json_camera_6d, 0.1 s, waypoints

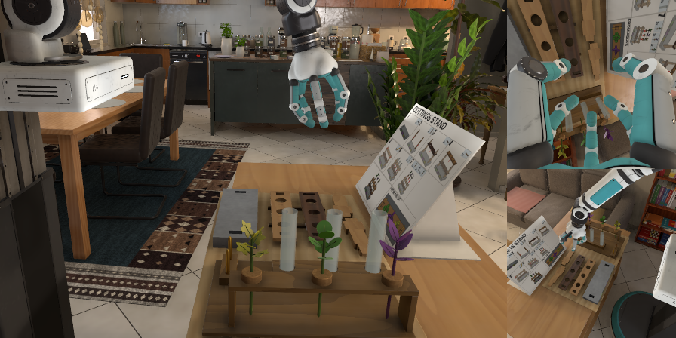R 154 -114 948, 26 93 26, 44 13 -89, 71, tips 0 -59 146, 57 -19 147, 17 23 147, -25 35 147, -27 -9 147. Base. Camera 475, 2 -95 -32
{"arm": {"position": [0.154, -0.114, 0.948], "rotation": [0.859, -0.351, 0.373, 0.439, 0.128, -0.889], "gripper": 0.071, "thumb": [0.000, -0.059, 0.146], "index": [0.057, -0.019, 0.147], "middle": [0.017, 0.023, 0.147], "ring": [-0.025, 0.035, 0.147], "little": [-0.027, -0.009, 0.147]}, "base": [0.000, 0.000, 0.000]}

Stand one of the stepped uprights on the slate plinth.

{"arm": {"position": [0.199, -0.007, 0.924], "rotation": [0.849, -0.257, 0.461, 0.514, 0.201, -0.834], "gripper": 0.071, "thumb": [0.000, -0.059, 0.147], "index": [0.057, -0.019, 0.147], "middle": [0.017, 0.023, 0.147], "ring": [-0.025, 0.035, 0.147], "little": [-0.027, -0.009, 0.147]}, "base": [0.000, 0.000, 0.000]}
